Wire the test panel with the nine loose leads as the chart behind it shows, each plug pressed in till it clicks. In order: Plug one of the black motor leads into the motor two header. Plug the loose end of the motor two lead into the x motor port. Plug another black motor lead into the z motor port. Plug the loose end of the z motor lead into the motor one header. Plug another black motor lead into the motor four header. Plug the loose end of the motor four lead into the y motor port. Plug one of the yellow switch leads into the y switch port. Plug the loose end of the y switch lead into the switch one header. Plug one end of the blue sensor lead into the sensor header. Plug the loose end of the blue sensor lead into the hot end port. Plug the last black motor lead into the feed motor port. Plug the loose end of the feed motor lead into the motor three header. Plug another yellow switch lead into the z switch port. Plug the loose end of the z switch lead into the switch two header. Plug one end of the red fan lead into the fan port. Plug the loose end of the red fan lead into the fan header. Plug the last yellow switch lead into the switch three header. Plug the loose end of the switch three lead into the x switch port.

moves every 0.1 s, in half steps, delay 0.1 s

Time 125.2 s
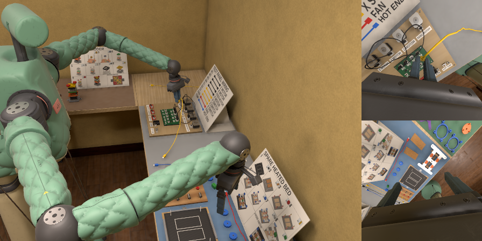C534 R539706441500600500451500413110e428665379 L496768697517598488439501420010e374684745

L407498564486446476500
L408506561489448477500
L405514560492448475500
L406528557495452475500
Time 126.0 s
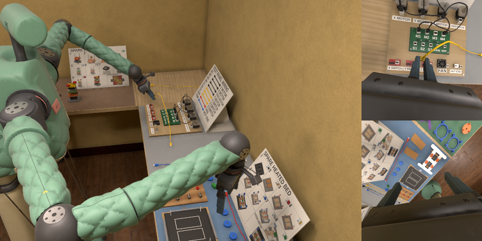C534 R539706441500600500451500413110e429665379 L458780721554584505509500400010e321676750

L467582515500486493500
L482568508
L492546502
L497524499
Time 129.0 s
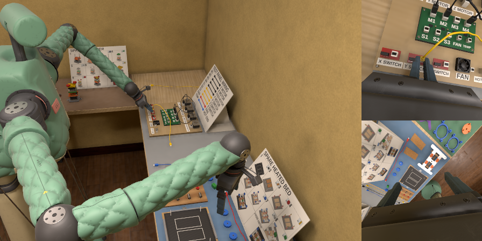C534 R539706440500600500451500413110e429665379 L455804724558581511518500402010e328682750

L497506499
L497498499
L497496499
hold
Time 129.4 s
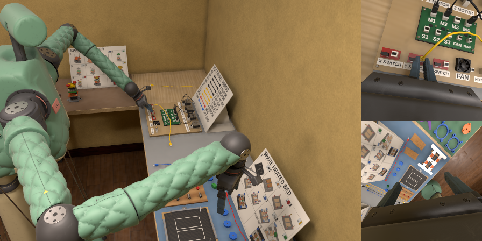C534 R539706441500600500451500413110e429665379 L455804724557581511518501402010e328682750

hold
hold
L497496499500500500511
hold
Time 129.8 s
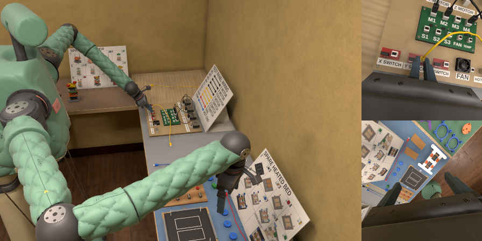C534 R539706441500600500451500413110e429665379 L455804724557582511518500402010e328682750

hold
hold
L497496499
L486492496
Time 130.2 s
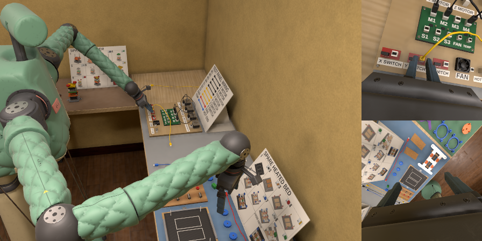C534 R539706441500600500451500413110e429665379 L455803724557582511518500402021e328682750

L475482496
L472454496
L482424492500498500500
L494400482498490508500
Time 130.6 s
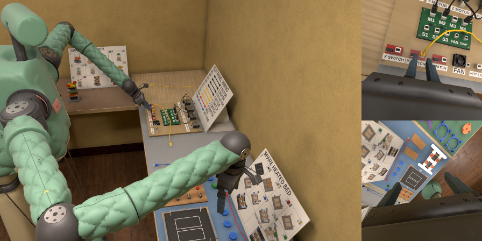C534 R539706441500600500451500413110e429665379 L451797723557582511518500402021e323679750

L507390468495482519500
L520400451489470532500
L527424440485460541500
L535446426479454547500
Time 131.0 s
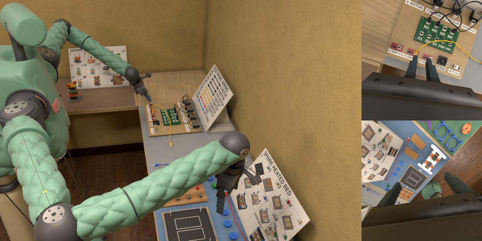C534 R539706441500600500451500413110e429665379 L453777716541590514534499406021e321676749

L536468419476452546500e635534502
L536482416471452545500e637528496
L535488414467450543500e635528488
L535498414463450540500e623528484
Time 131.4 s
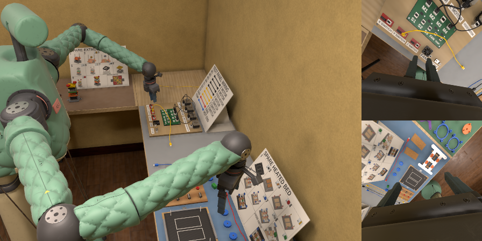C534 R539706441500600500451500413110e429665379 L461771700506600504564499423021e344681750

L537504413459450536500
L538512415455450531500
L540520418453450527500
L540530418451450524500
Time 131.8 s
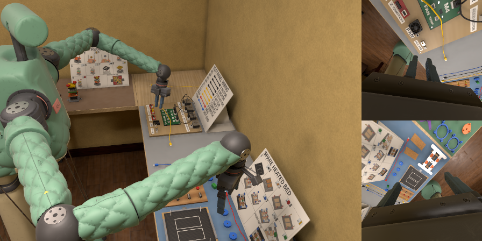C534 R539706441500600500451500413110e428665379 L469773681485595472588500452021e363687747

L544536421448452519500
L543548424449452512500
L545556427450452506500e527564479
L540564435455458503500e522566478
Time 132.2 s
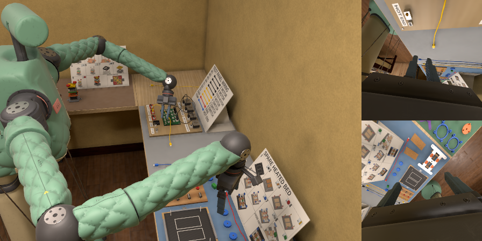C534 R539706441500600500451500413110e428665379 L479781665490576435599500485021e371697744

L538566443462464499500
L531562454476476498500
L522550466487488498500
L510526482
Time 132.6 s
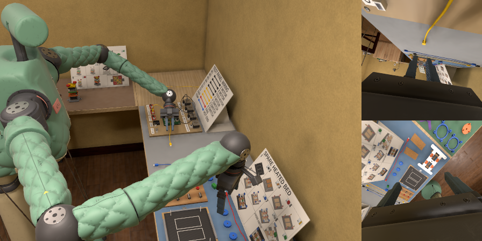C534 R539706441500600500451500413110e428665379 L487794653505559419600501507021e375710739

L501508495
hold
hold
hold
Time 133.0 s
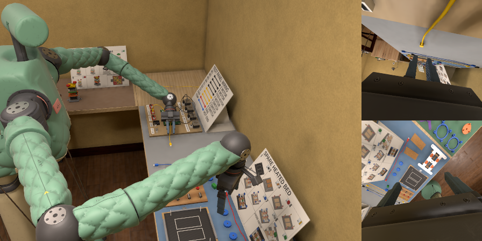C534 R539706441500600500451500413110e428665379 L488797652506558419600500508021e376713738

hold
L498498504
L496498505
hold
hold
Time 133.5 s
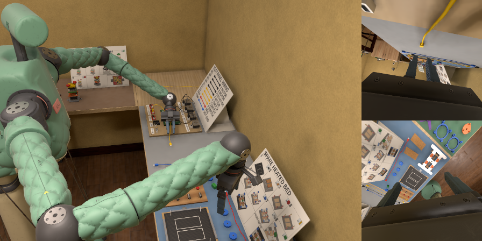C534 R539706441500600500451500413110e428665379 L488797652506558419600500508021e376713738

hold
L497510483504494500500
L496526465507488500500
L497540455509486499500
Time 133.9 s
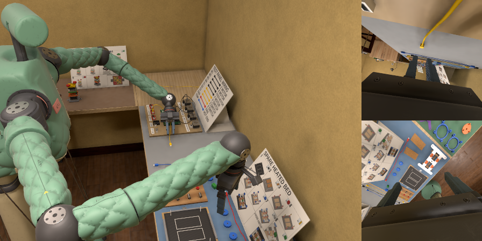C534 R539706441500600500451500413110e428665379 L488799650508559420599500510021e376713738

L498544457509486499500
L499544466507490500500e530514485
L500536479e528516484
L500518493
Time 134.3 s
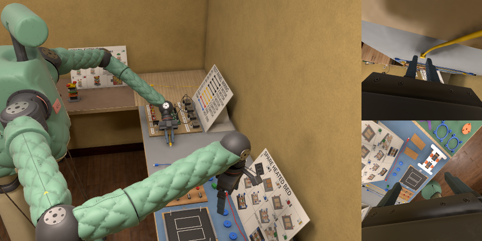C534 R539706440500600500451500413110e428665379 L488808642514564424598500518021e378715736

hold
L497500502
L497500502500500500478
hold
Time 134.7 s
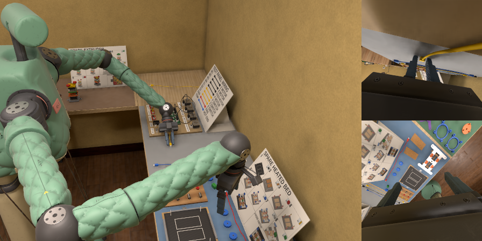C534 R539706441500600500451500413110e428665379 L488809641514564424598500518021e380716735

hold
hold
L501500502
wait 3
L499474510502500499500
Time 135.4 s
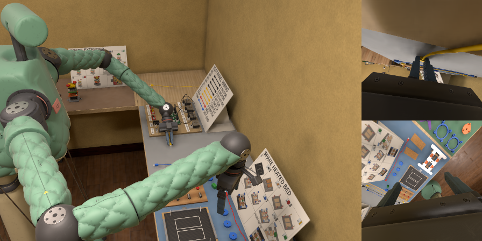C534 R539706441500600500451500413110e428665379 L488809641514564424598500518010e380717735

L496444521504504500500
L496418540514516501500
L493406555524528502500
L493404571535538500500
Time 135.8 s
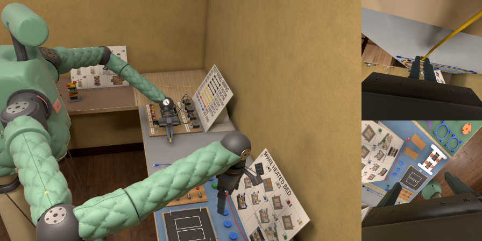C534 R539706441500600500451500413110e428665379 L487800645511567427599499514010e378710738

L491410579541544499500e530428508
L491424587546548496500
L489438592547548493500
L488454595548550488500
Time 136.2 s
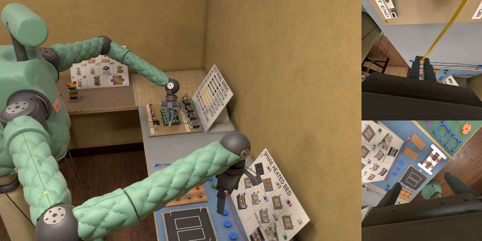C534 R539706441500600500451500413110e428665379 L486782661493585447599498484010e380695741

L487464596548552483500
L487472596545554478500e491468508
L484476595543554475500e477470511
L484482595541550471500e460478514
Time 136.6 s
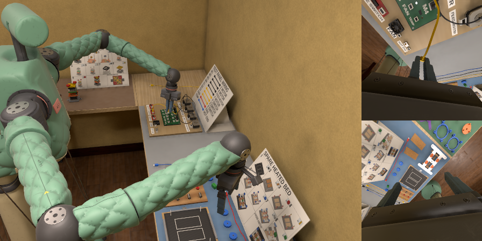C534 R539706441500600500451500413110e428665379 L484774681491598482586498449010e378687744

L484484595538550466500e445480516
L483488598534550464500
L481492602531550461500
L478506605525548460500
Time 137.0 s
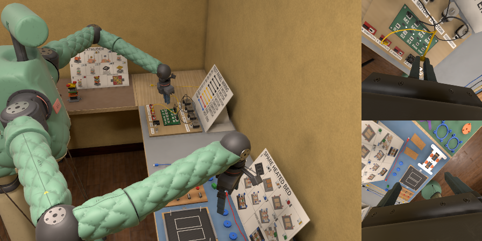C534 R539706441500600500451500413110e428665379 L481771700513599509561499421010e363681748

L476520602520546458500
L473550592516544460500
L474576571512538465500
R500498500 L481590546506526475500
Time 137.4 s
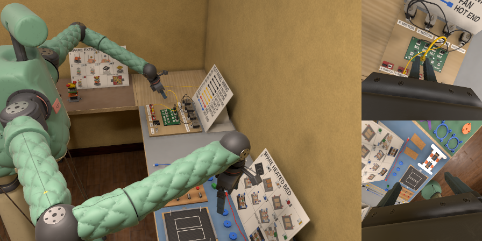C534 R539706441500600500451500413110e428665379 L476776721544588514531500405010e340680750

L486592527503514485500
L493576511500506493500
L495554503e536516498
L497528499e525508499
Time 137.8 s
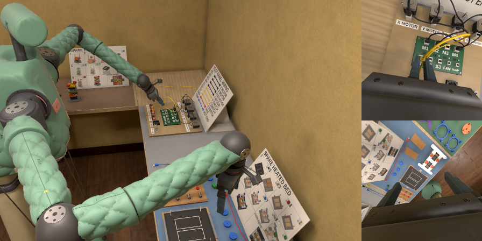C534 R539706441500600500451500413110e429665379 L474795728557582510518500402010e337684750

hold
hold
hold
hold
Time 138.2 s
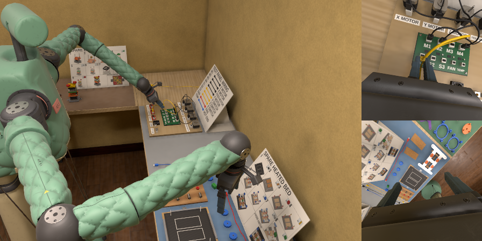C534 R539706441500600500451500413110e429665379 L473799728557582510518500402010e339684750

hold
L501498497
L501496497
hold
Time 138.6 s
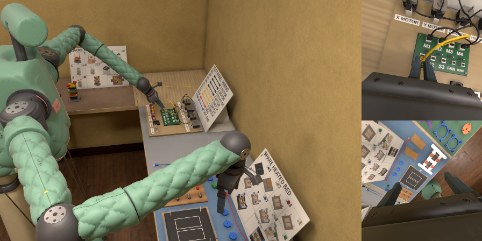C534 R539706441500600500451500413110e429665379 L474799728557582510518500402010e339684750

hold
hold
L510502501
L520508502501500502500
L517512502
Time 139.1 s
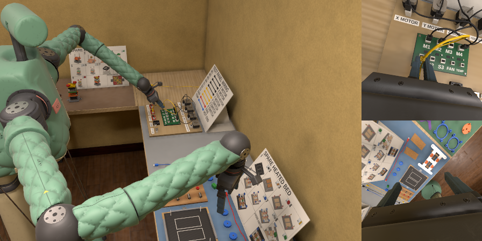C534 R539706441500600500451500413110e429665379 L474799728557582510518500402010e340684750

L503512501
hold
L497500499
L497498499
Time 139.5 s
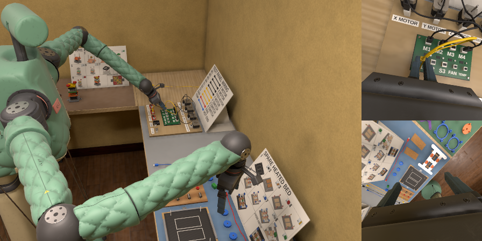C534 R539706441500600500451500413110e429665379 L477801728556582510518500402010e343686750

hold
hold
hold
L497498499
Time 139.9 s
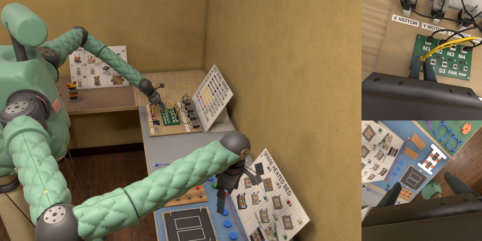C534 R539706441500600500451500413110e429665379 L477801728556582510518500402010e343686750

hold
hold
hold
L497500499
L497504499
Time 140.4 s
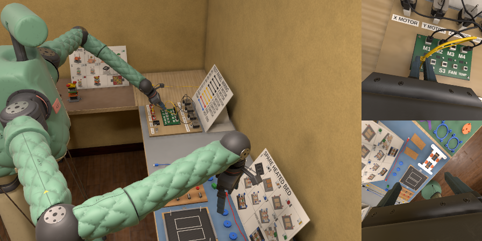C534 R539706441500600500451500413110e429665379 L476801728556582510518500402010e343686750

L500506500
L498508501
L496510505
L495510508
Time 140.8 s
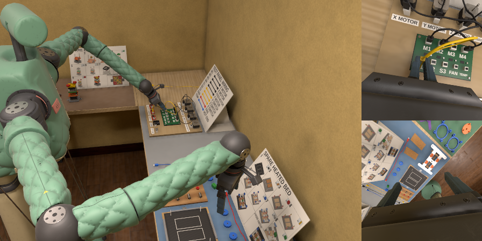C534 R539706441500600500451500413110e429665379 L477802728557582510518500402010e344686750

L496512500
L498514492
L496516498
L494518506
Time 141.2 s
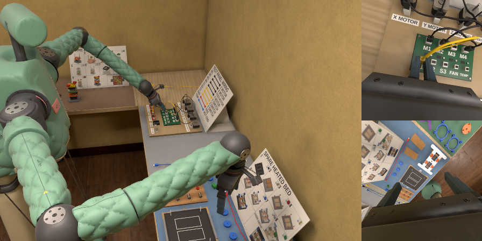C534 R539706441500600500451500413110e429665379 L477803728557581512519501402010e344687750

L493520504
L494522501
L495522499
L495518499
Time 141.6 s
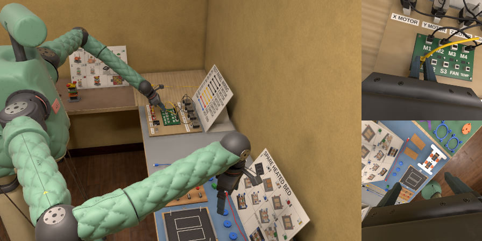C534 R539706440500600500451500413110e429665379 L477803728558581511518500402010e344687749

L496508500
L497500499
L497498499
hold
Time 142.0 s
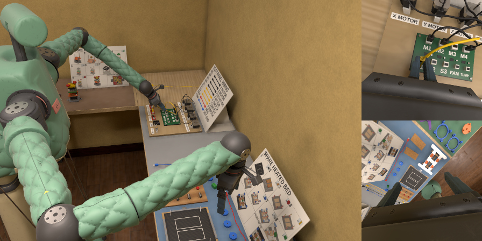C534 R539706441500600500451500413110e429665379 L477803728557582510518500402010e344687749

hold
hold
L497496499500500500511
hold
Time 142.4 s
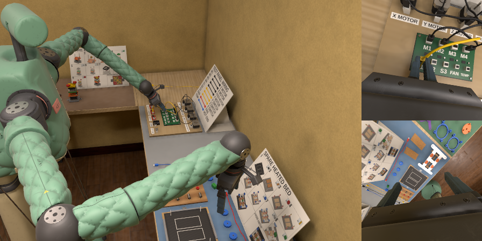C534 R539706441500600500451500413110e429665379 L477803728556582510518500402010e344687750

hold
hold
L496498500
L487492498
L476484495
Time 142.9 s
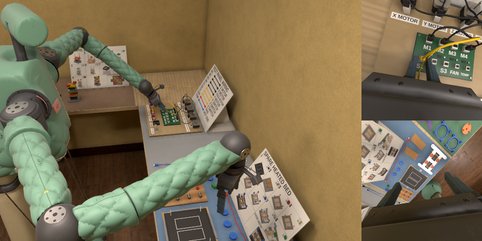C534 R539706441500600500451500413110e429665379 L476803728556582510518500402021e344687750

L474458495
L483434494
L500410479499508503500
L517400458498518508500
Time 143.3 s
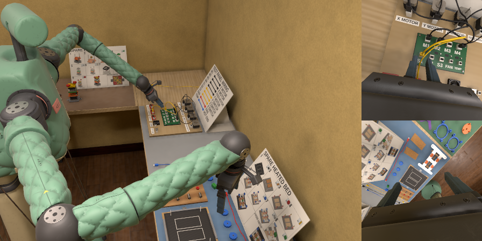C534 R539706441500600500451500413110e429665379 L472793727556582510518500402021e337683750

L535406438498532517500e538482501
L549420422500544523500
L555440416502552527500
L556456414505556527500
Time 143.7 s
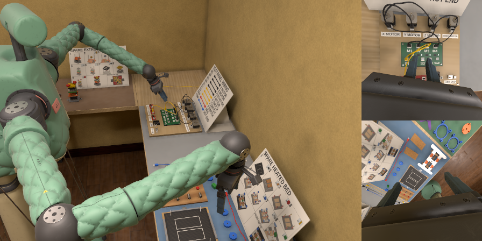C534 R539706441500600500451500413110e429665379 L480776714546589497492500400021e341679750

L553470416507558528500
L552480419510560529500
L553488420514562529500e648498468
L550496424518564527500
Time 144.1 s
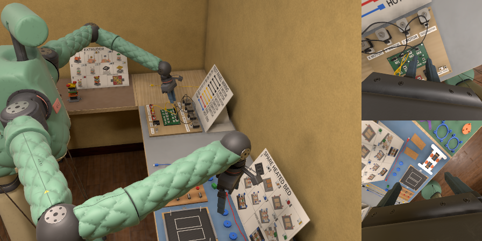C534 R539706441500600500451500413110e429665379 L492770696522597487451500413021e363680748

L549498429520562523500
L548500432524562521500
L549500434527564519500
L549498437528564516500e630492433
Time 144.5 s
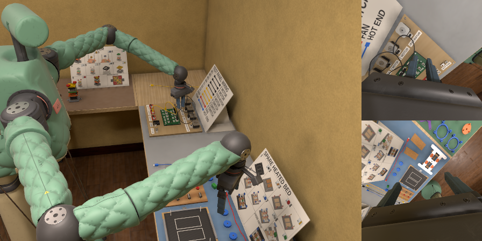C534 R539706441500600500451500413110e428665379 L503771681502600498417500444021e390679740

Re514498508 L551496440529562511500e625488429
L553496441532562507500e615484428
L552502442533562504500e606492424
Re518494510 L560494439533564501500e599488423
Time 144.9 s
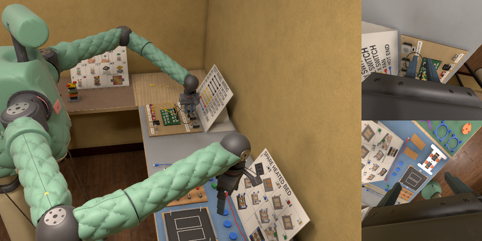C534 R539706440500600500451500413110e428665379 L515771668498598521401500487021e414676727

L558502441531562498500e590488424
L560510437531564493500
L565506436531564489500
L564516432529564486500
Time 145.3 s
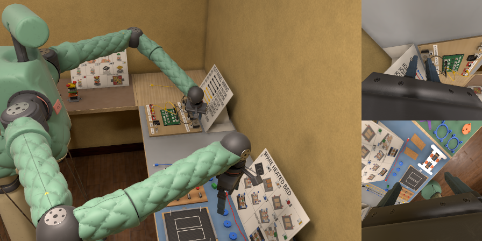C534 R539706440500600500451500413110e428665379 L528772655514590540406500533021e431673713

L564522432527562482500
Re518498510 L565526429523562480500e555512435
L568534426522562478500e550518436
Re518504510 L567540424518560475500e543530440
